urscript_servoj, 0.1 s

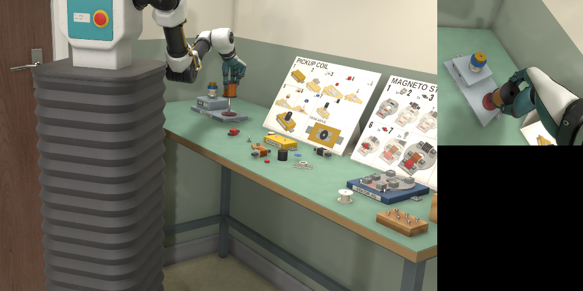R joints 35 -4 73 -13 -70 15, 629 -222 138, 1 0 -100, 97 -23 1, 42, tips 15 15 124, 24 73 125, 6 72 126, -10 43 56, -22 42 51. Torso joints 445. Base. Camera -1562 -790 569, 92 26 -29, 28 -96 3
servoj([0.6041, -0.0709, 1.2679, -0.2227, -1.2284, 0.2534])
rq_move(143)
set_thumb([0.015, 0.015, 0.124])
set_index([0.024, 0.073, 0.125])
set_middle([0.006, 0.072, 0.126])
set_ring([-0.010, 0.043, 0.056])
set_little([-0.022, 0.042, 0.051])
set_torso([0.445])
set_base([0.000, 0.000, 0.0000])

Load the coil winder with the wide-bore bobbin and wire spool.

servoj([0.5924, -0.0705, 1.2433, -0.2253, -1.1925, 0.2610])
rq_move(181)
set_thumb([0.016, 0.036, 0.120])
set_index([0.023, 0.063, 0.123])
set_middle([0.006, 0.061, 0.122])
set_ring([-0.011, 0.044, 0.055])
set_little([-0.021, 0.041, 0.051])
set_base([0.000, 0.000, 0.0002])
